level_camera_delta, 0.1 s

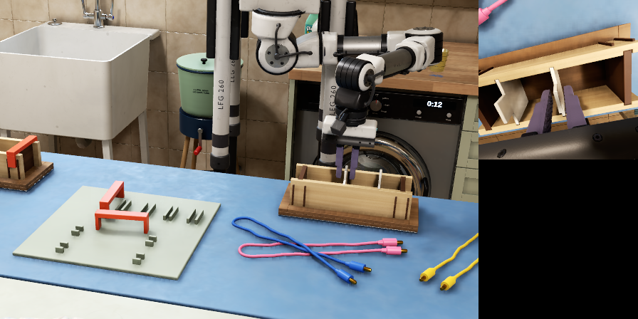R 249 624 1400, 0 100 0, -97 0 23, 18. Base. Camera 721, 1 39 92, 100 -2 0

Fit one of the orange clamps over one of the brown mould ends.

R490470499500500500524 B500500500
